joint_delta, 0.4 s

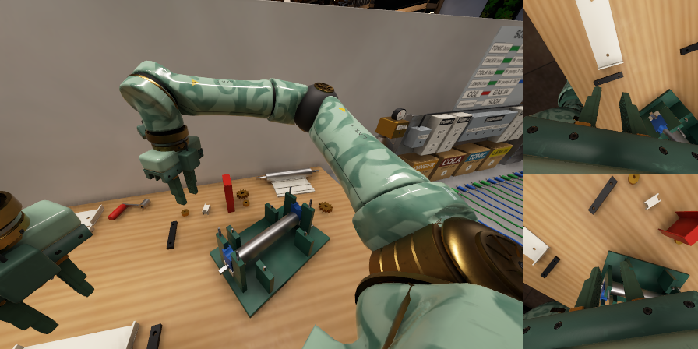R joints 123 38 -94 99 -113 118 -2, 509 -172 205, -1 0 -100, 40 -92 0, 29. L joints 121 20 -85 108 -110 117 -105, 417 36 209, 0 1 -100, 41 -91 -1, 29. Torso joints 230. Base. Head -47 34. Camera 175 -65 462, 57 -61 -55, -73 -68 0

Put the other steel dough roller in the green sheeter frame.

R487607491532467508631529 B500500500 E500500
